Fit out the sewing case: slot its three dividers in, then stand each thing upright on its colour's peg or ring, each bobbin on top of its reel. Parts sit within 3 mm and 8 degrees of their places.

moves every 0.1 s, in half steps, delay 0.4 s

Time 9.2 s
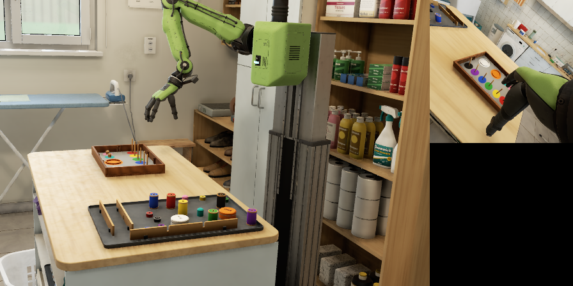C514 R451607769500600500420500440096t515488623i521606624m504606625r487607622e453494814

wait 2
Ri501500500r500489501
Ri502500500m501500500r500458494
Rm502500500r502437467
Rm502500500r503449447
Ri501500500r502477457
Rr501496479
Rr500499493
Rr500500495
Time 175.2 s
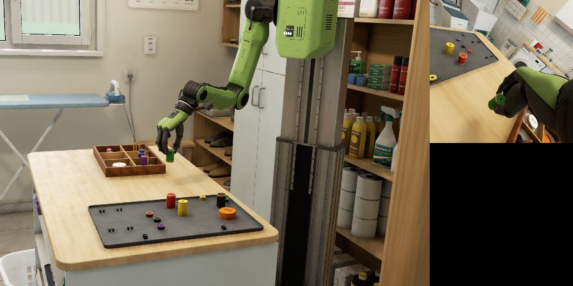C514 R464616683496600497425495434019t515528624i524563625m506561625r490543556e522580762

B503500452
B503500463
R500500498 B502500475
B501500487
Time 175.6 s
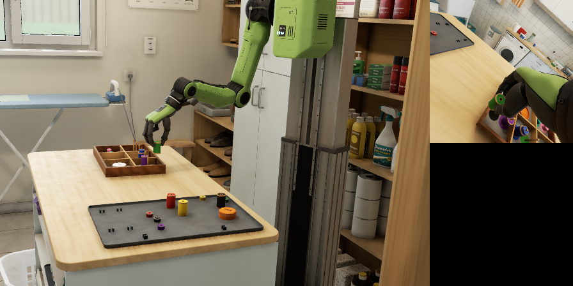C514 R451616708495600498413495451019t515528624i524563625m506561625r490543556e524580774

R501500496
R500498498
hold
hold
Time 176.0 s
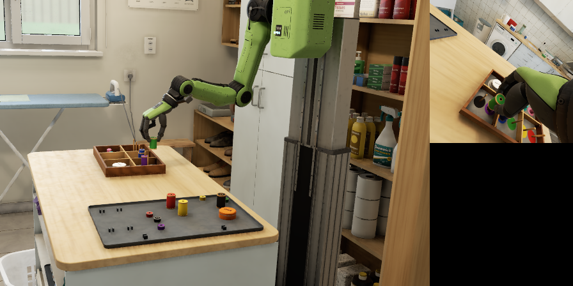C514 R447616721495600498409495460019t515528624i524563625m506561625r490543556e526580780

hold
R491500514502504500500
R481498530502510500500
R467496556500520500500
R454496578498532500500
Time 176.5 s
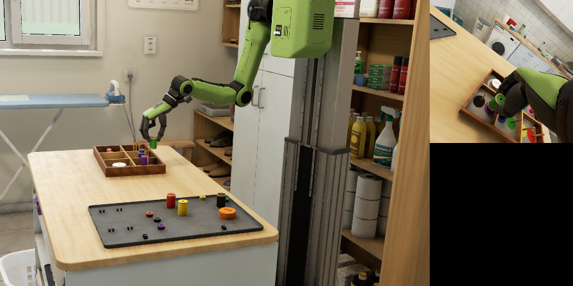C514 R447616721495600498409495460019t515528624i524563625m506561625r490543556e526580780

R445498588498538500500
R448502585498538500500
R461510563498530498500
R477516536501520496500
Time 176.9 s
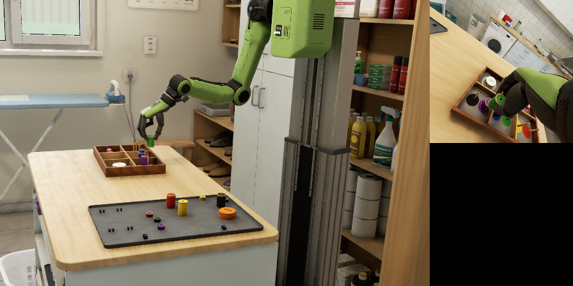C514 R443616727495600500406495467019t515528624i524563625m506561625r490543556e523579785

R490510516
R497502505500502500500
hold
hold
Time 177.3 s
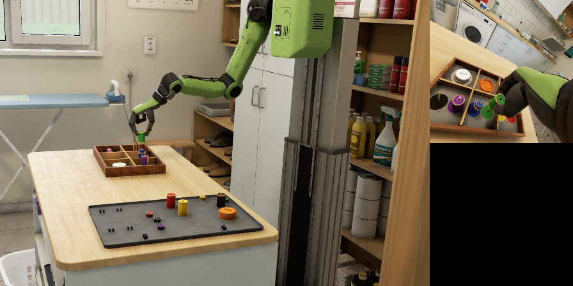C514 R433617744496600499400496493019t515528624i524563625m506561625r490543556e516575794

hold
hold
R498502502
R497506503502500498500
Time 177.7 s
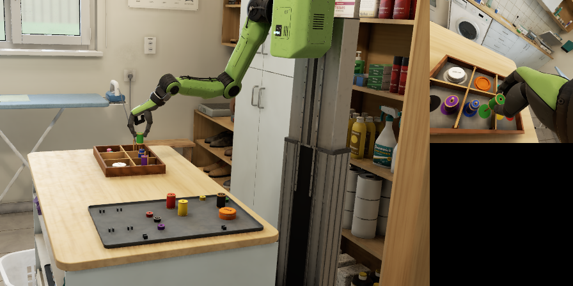C514 R431618746497600499400497497019t515528624i524563625m506561625r490543556e515574794

R497508503
R498510502
R500514500500498500500
R500520500500496500500
